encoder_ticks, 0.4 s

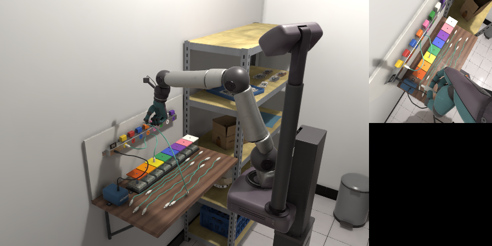R joints -31 23 -34 81 19 68 90, 589 105 1219, 21 66 -72, 7 -74 -67, 0, tips 18 36 106, 19 56 108, 6 45 63, -10 43 56, -22 42 51. Torso joints 760. Base. Camera -328 1153 1854, 51 -76 -41, -83 -56 0
1691,2307,1656,2966,2262,2826,3071,0,18,36,106,19,56,108,6,45,63,-10,43,56,-22,42,51,760,0,0,2048

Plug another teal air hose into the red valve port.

1821,2474,1702,2914,2378,2764,2981,0,19,44,102,20,47,103,6,46,62,-10,44,55,-22,42,51,760,0,0,2048
